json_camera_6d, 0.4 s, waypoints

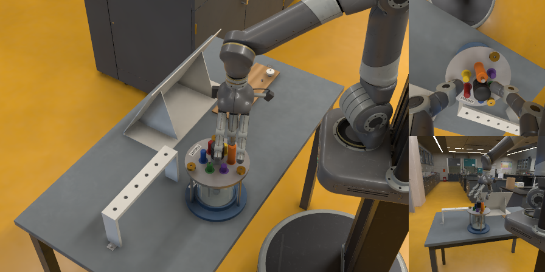R 82 -13 1576, -2 74 67, -14 66 -74, 43, tips 0 -34 175, 30 122 159, 0 32 178, -30 124 157. Base. Camera 1431, 0 -69 -73
{"arm": {"position": [0.082, -0.013, 1.576], "rotation": [0.991, 0.105, -0.088, -0.136, 0.663, -0.736], "gripper": 0.043, "thumb": [0.000, -0.034, 0.175], "index": [0.030, 0.122, 0.159], "middle": [0.000, 0.032, 0.178], "ring": [-0.030, 0.124, 0.157]}, "base": [0.000, 0.000, 0.000]}

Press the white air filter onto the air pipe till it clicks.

{"arm": {"position": [0.092, -0.092, 1.644], "rotation": [0.932, 0.264, -0.249, -0.362, 0.626, -0.691], "gripper": 0.045, "thumb": [0.000, -0.035, 0.175], "index": [0.030, 0.126, 0.156], "middle": [0.000, 0.033, 0.178], "ring": [-0.030, 0.124, 0.157]}, "base": [0.000, 0.000, 0.000]}
